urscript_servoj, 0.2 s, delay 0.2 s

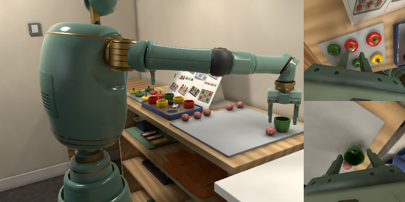R joints 92 53 -90 46 121 -97 -9, 576 -538 856, 0 0 -100, 53 -85 0, 73. L joints 90 47 -82 86 119 -110 36, 560 293 889, -1 1 -100, -62 -78 0, 31. Torso joints 261. Base. Camera -380 -1092 1244, 53 80 -27, 82 -57 -6
servoj([1.6094, 0.9291, -1.5711, 0.8091, 2.1047, -1.7006, -0.1602]) # right
rq_move(85) # right
servoj([1.5781, 0.8198, -1.4264, 1.5080, 2.0693, -1.9265, 0.6303]) # left
rq_move(183) # left
set_torso([0.261])
set_base([0.000, 0.000, 0.0000])

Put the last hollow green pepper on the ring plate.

servoj([1.6071, 0.9254, -1.5701, 0.8019, 2.1051, -1.7003, -0.1646]) # right
rq_move(138) # right
set_base([0.000, 0.000, 0.0001])
